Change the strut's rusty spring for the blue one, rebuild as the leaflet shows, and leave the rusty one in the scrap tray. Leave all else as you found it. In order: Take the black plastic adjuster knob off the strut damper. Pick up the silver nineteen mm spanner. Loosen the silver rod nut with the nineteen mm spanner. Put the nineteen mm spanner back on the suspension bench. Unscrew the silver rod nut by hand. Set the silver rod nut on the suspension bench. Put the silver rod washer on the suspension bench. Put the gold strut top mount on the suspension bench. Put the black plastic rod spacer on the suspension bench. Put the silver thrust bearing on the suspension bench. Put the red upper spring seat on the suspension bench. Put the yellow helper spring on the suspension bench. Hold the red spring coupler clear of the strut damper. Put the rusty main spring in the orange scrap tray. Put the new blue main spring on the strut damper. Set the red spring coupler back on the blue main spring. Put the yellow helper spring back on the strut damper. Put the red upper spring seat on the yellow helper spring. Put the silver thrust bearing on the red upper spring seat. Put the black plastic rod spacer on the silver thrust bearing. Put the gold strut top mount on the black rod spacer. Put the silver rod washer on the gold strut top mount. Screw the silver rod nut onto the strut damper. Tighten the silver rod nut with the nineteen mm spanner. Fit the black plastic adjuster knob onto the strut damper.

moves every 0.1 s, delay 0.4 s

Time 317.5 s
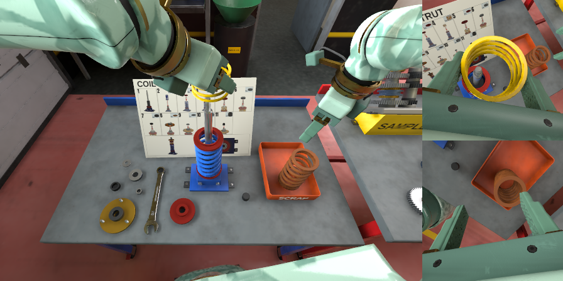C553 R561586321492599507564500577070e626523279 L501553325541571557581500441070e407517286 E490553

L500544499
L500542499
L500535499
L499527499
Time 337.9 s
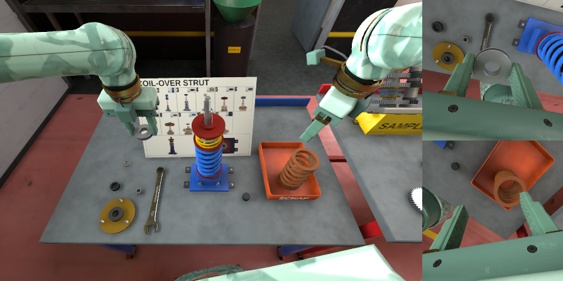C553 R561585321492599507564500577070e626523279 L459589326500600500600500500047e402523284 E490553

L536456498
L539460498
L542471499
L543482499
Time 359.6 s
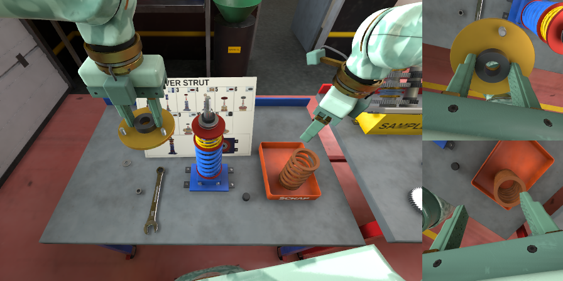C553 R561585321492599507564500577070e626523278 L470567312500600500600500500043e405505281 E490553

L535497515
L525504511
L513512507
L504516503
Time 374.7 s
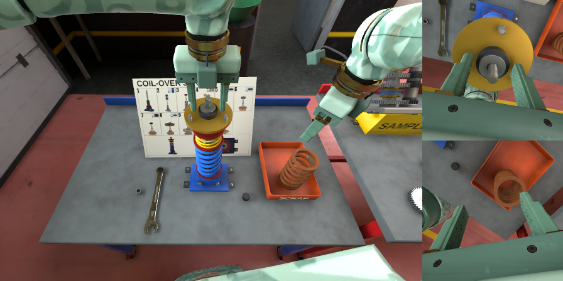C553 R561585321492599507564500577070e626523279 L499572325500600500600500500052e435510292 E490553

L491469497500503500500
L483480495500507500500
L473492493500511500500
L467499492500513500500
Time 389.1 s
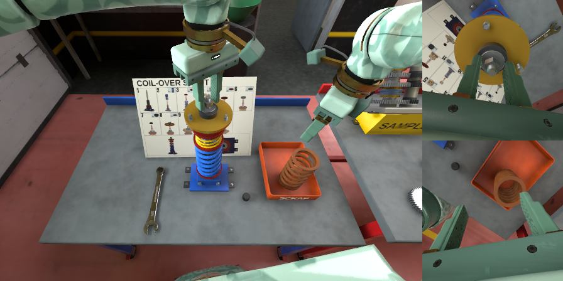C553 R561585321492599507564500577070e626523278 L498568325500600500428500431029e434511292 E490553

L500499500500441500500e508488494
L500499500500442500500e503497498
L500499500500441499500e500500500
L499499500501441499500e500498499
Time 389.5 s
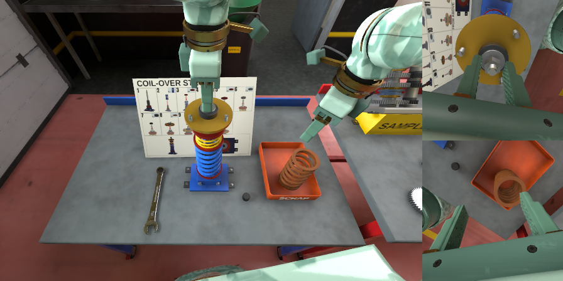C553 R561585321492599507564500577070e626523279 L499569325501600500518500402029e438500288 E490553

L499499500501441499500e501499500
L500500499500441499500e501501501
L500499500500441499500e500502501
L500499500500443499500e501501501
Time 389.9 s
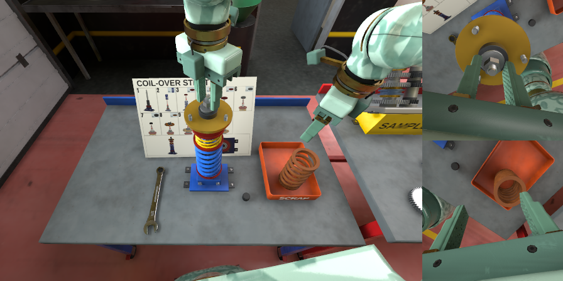C553 R561585321492599507564500577070e626523278 L499568325500600500587500450029e439498287 E490553

L500499499500453499500e500501501
L500500499500466500471e499501500
L499500500500481500500
hold
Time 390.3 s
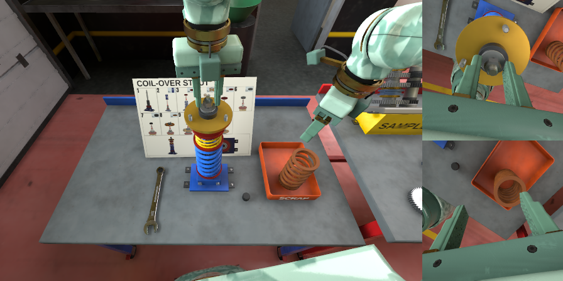C553 R561585321492599507564500577070e626523278 L499568325500600500594500534029e439498287 E490553

hold
L500499500501502500500
L500499500501512500500
L500499500500526500500
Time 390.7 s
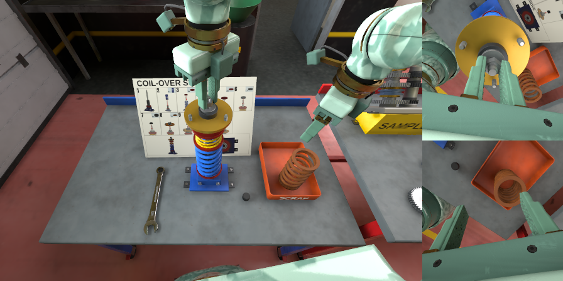C553 R561585321492599507564500577070e626523279 L499568325499600500572501569018e440498287 E490553

L500499500500541500500
L500500499500552500500
L500500499499558501500
L500500499499559501500
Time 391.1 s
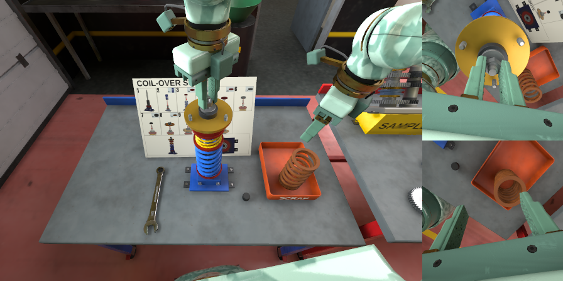C553 R561585321492599507564500577070e626523278 L499568325500600500580500560018e438500288 E490553

L500500499500559501500
L500500499500559501500
L500500499499559501500
L500500498499559501500
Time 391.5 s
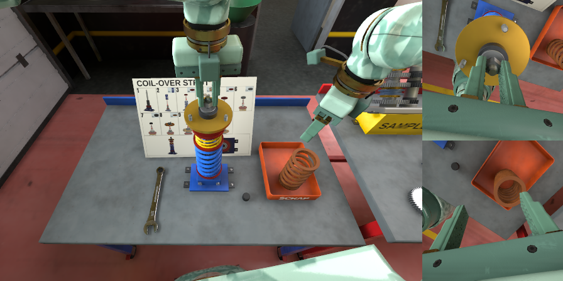C553 R561585321492599507564500577070e626523278 L499568325500600500600500499018e436507291 E490553

L500500498500559500500
L500500498500558500500
L500500498499559501500e504526504
L500500498499559501500
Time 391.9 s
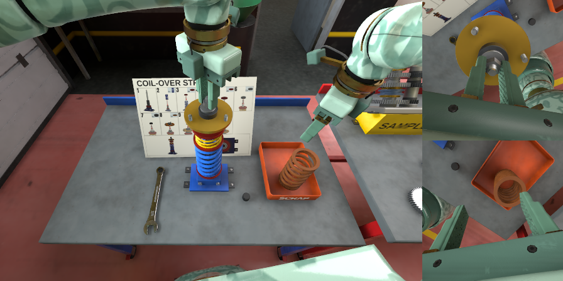C553 R561585321492599507564500577070e626523278 L499568325500600500563500423018e434517294 E490553

L500500498500559500500
L500500498500559500500
L499500498500559500500e504513501
L499500498500559500500e503506501
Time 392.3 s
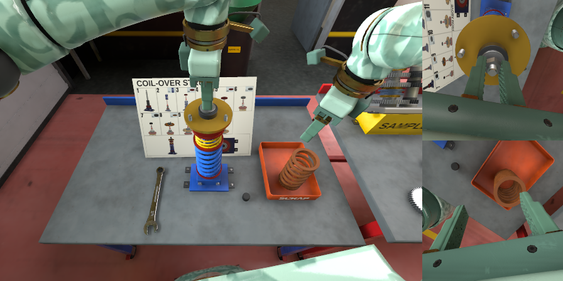C553 R561585321492599507564500577070e626523278 L498568325500600500471500404018e435529296 E490553

L499500498500560501500e501502500
L499500499499559501500e502500500
L499500499500559501500e500498500
L499500499500559501500e500497500
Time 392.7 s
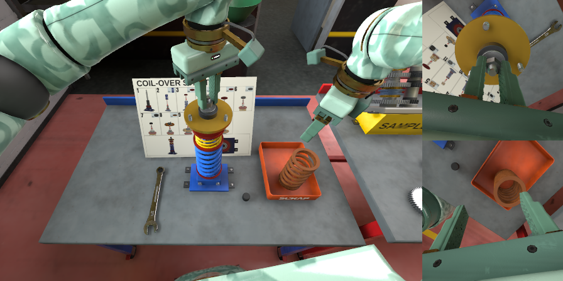C553 R561585321492599507564500577070e626523278 L498569325501600500408500461018e436535296 E490553

L500500499500559501500e501498500
L500500499500557501500e501499500
L500500499500547501500e500497500
L500500499500534501500
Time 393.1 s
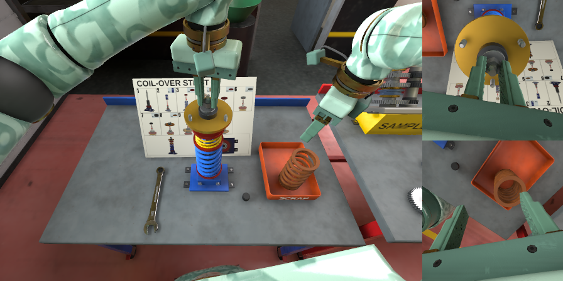C553 R561585321492599507564500577070e626523279 L498569325500600500406500535018e436536296 E490553

L500500499500519501500
hold
hold
hold
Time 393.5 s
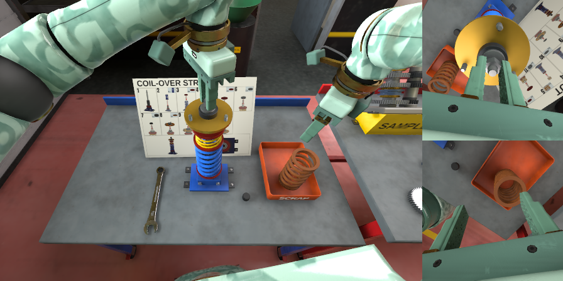C553 R561585321492599507564500577070e626523279 L498569325500600500460500592018e437535296 E490553

hold
L500499499500500500500
L500499499500500500511
hold
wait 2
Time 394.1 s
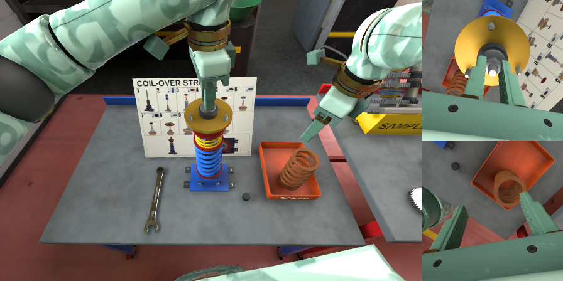C553 R561585321492599507564500577070e626523278 L498569325499600500476500597018e437536296 E490553

L500500500500498500500
L500500499500488500500
L499500499500475500500
L499499500500459500500
L500499500500447499500
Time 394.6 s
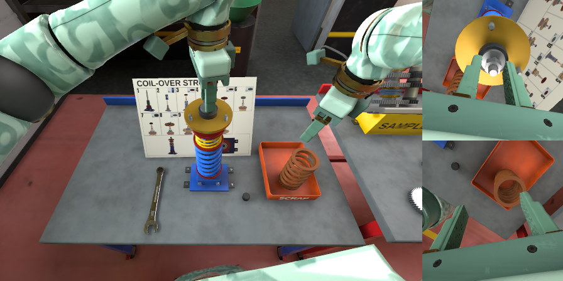C553 R561585321492599507564500577070e626523279 L498569325499600500476500597029e437536296 E490553

L500499500501442499500
L499499499501442500500
L499499499500442500500
L500499499500441499500
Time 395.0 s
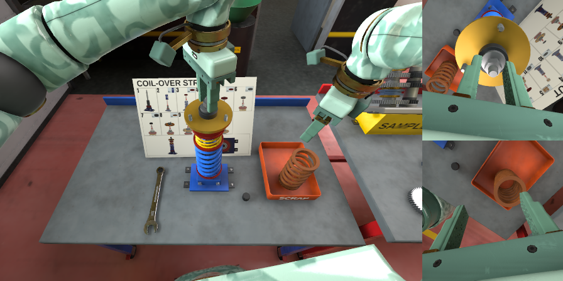C553 R561585321492599507564500577070e626523279 L498569325499600499444500583029e436531296 E490553

L500499500501441499500
L500499500501441499500
L500499499500441499500
L500499499500441499500
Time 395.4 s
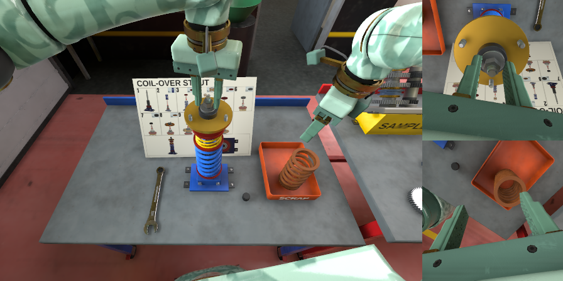C553 R561585321492599507564500577070e626523279 L498569325500600499400500500029e434519294 E490553

L500499500500441500500
L500499499500441500500
L500499499500441499500
L500499500501442499500e510476489
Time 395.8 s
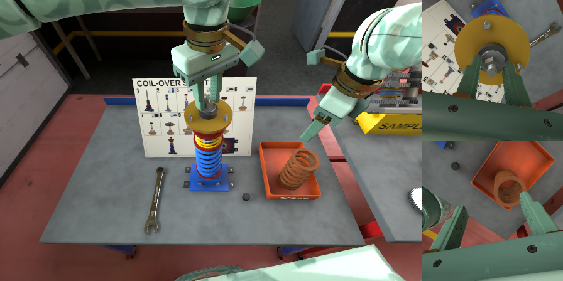C553 R561585321492599507564500577070e626523279 L498569325501600500428500431029e434512292 E490553

L500499500500442499500e508482491
L500499500500442499500e504494497
L500500500500441500500e502500500
L500500500500441500500e500501500
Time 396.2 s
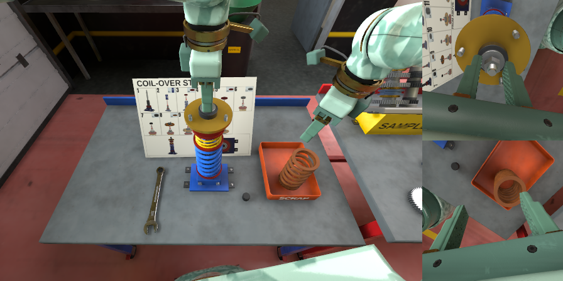C553 R561585321492599507564500577070e626523279 L498569325500600500507500400029e437503289 E490553

L500499499501441499500e501499500
L499499500501441499500e500499500
L499499500500440499500e500501501
L500500500500443499500e500502501
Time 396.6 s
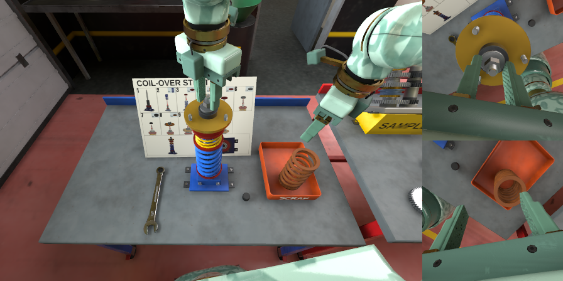C553 R561585321492599507564500576070e626523278 L499568325500600500581500441029e439498287 E490553

L500500500500453499500e501500500
L500499499500466500471e500499499
L500499499500482500500
hold
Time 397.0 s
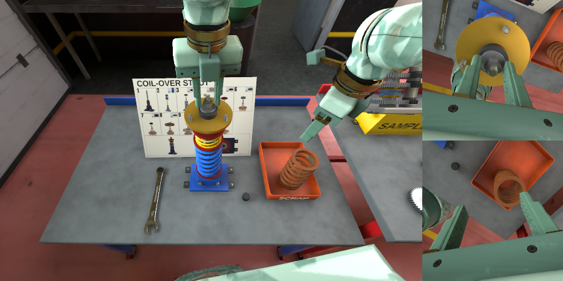C553 R561585321492599507564500577070e626523279 L498569325500600500597500524029e439498287 E490553

hold
L500500500501502500500
L500500500501512500500
L500500499500525500500
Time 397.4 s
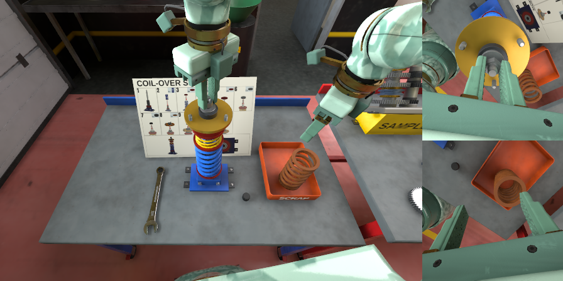C553 R561585321492599507564500577070e626523279 L498569325499600500572500569018e440498287 E490553

L500500499500541500500
L500500499499553501500
L500500499499558501500
L500500499499558501500
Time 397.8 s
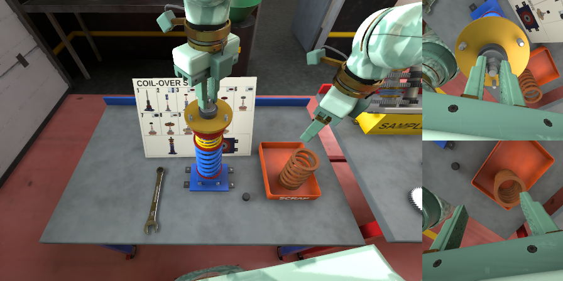C553 R561585321492599507564500577070e626523279 L498569325499600501580500560018e438500288 E490553

L500500498499559501500
L500500498499559501500
L500500498499559501500
L500500498500559500500
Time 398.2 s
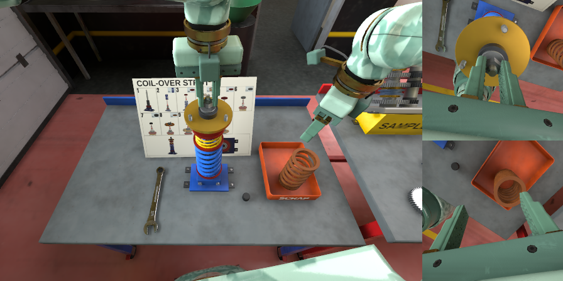C553 R561585321492599507564500577070e626523278 L498569325500600501599500488018e435509291 E490553

L499500498500559500500
L499500498499558501500
L499500498500559501500
L499500498500559501500e503525503
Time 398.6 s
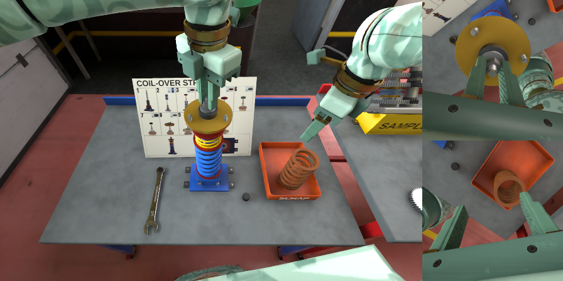C553 R561585321492599507564500577070e626523278 L499569325500600500563500422018e434516293 E490553

L499500498500559501500
L499500499500559500500
L499500499500559500500
L499500499500559501500e503508500
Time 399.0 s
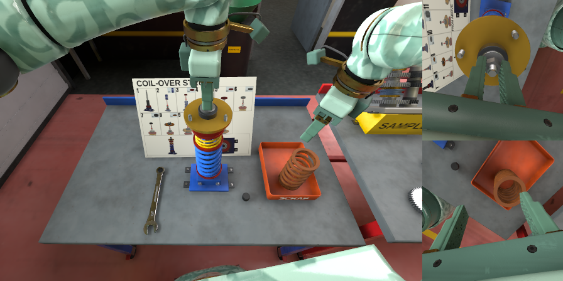C553 R561585321492599507564500577070e626523278 L498569325500600500482500402018e434526295 E490553

L499500499500559501500e501501500
L499500499500559501500e500498500
L499500499500559501500e502498501
L499500500500559501500e501499500
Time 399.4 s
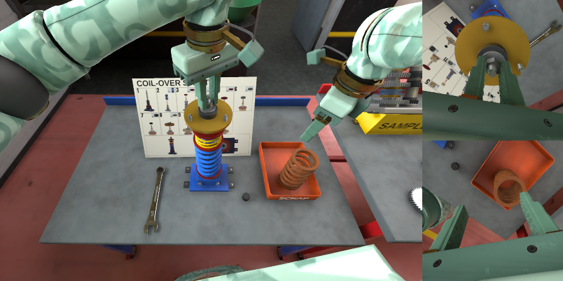C553 R561585321492599507564500577070e626523278 L498569325501600500413500451018e436535296 E490553

L500500500500560501500e501499500
L500500500500557501500e501499500
L500500500500547501500e500498500
L500500499500534501500
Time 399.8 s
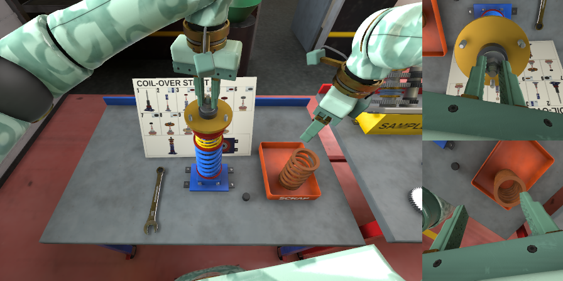C553 R561585321492599507564500577070e626523278 L498569325500600500406500535018e436536296 E490553

L500500499500519500500e500499500
hold
L500500499500501500500
hold
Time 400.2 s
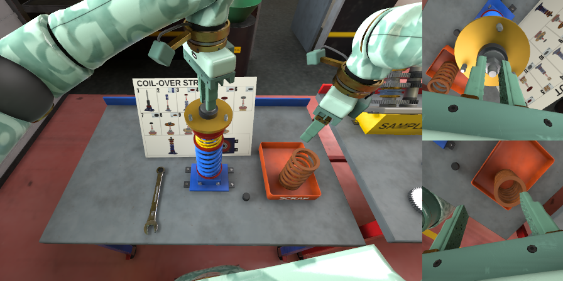C553 R561585321492599507564500577070e626523279 L498569325500600500460500592018e437535296 E490553

hold
hold
L501500499500500500511
hold
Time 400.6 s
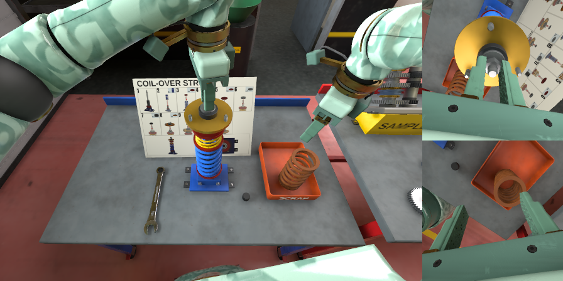C553 R561585321492599507564500577070e626523279 L498569325500600500476500597018e436535296 E490553

L500500500
hold
L499499500500498500500
L500499499500487500500
L500499499500475500500
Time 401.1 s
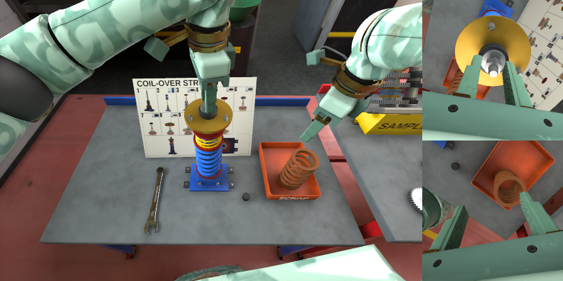C553 R561585321492599507564500577070e626523279 L498569325500600500476500597029e437535296 E490553

L500500500500460500500
L499499500501447500500
L499499500501442500500
L500499499501441499500
L500499499500441499500
